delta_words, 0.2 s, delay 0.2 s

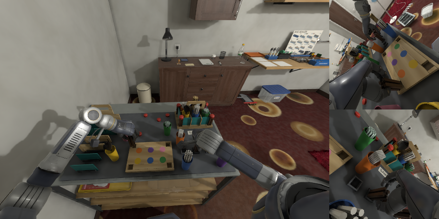R 179 565 346, 21 98 1, -6 0 100, 40, tips 15 19 124, 24 74 125, 6 74 125, -10 40 66, -22 39 60. L -183 536 365, -1 98 21, -100 0 -5, 19, tips 15 -29 124, 23 -63 126, 6 -64 125, -10 -43 56, -22 -42 50. Base. Camera 647, 0 67 74, 100 0 0

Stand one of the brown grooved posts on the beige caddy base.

R right 0 open 1t500500500i500500500m500500500r500500500l500500500 L down 2 away 1 tipaway 0 close 15t501485496i499508498m500505498r500501500l500500500
